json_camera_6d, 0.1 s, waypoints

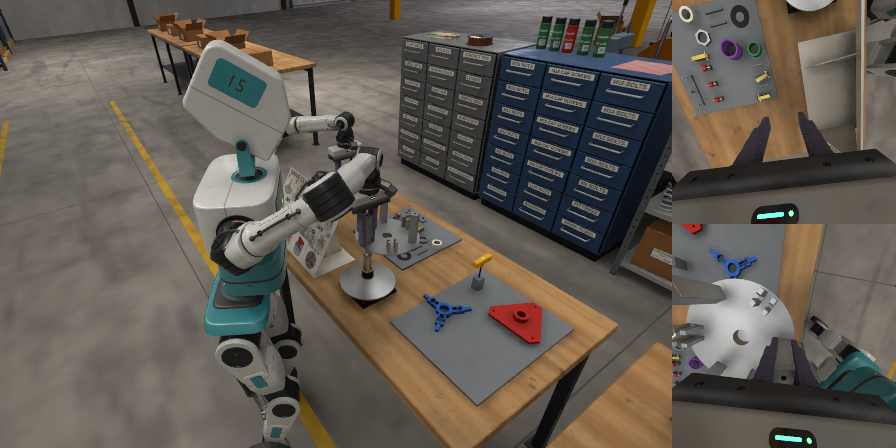R 92 45 1187, 2 84 54, -84 30 -45, 22. L 43 -165 1607, 4 83 56, -87 31 -39, 52. Base. Camera 1789, -5 -83 -56
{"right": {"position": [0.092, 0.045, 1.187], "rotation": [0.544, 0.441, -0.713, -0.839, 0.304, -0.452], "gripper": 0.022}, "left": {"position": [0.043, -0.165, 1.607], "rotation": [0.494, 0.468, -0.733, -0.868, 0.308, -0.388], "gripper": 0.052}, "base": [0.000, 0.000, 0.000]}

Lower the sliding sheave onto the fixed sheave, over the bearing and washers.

{"right": {"position": [0.058, 0.004, 1.206], "rotation": [0.560, 0.442, -0.701, -0.827, 0.346, -0.442], "gripper": 0.010}, "left": {"position": [0.042, -0.165, 1.607], "rotation": [0.493, 0.453, -0.743, -0.869, 0.309, -0.388], "gripper": 0.053}, "base": [0.000, 0.000, 0.000]}
